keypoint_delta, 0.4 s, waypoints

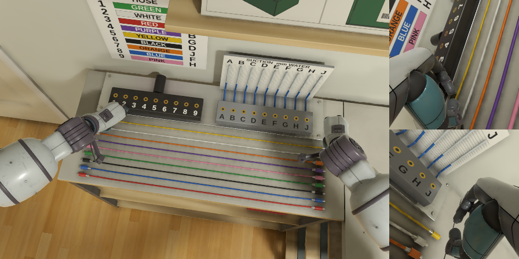R 433 1010 328, 34 94 -5, 16 0 99, 3, tips 24 41 133, 27 75 135, 9 54 93. L -297 1082 439, -24 93 29, -71 4 -70, 1, tips 24 -42 134, 27 -73 135, 9 -54 93. Base. Camera 1094, -1 94 35, 100 1 0

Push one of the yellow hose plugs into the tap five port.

R500502502499499495501499504t500500500i500500500m500500500 L501509506498500496492501490t500494500i500505501m499500500 B500500500
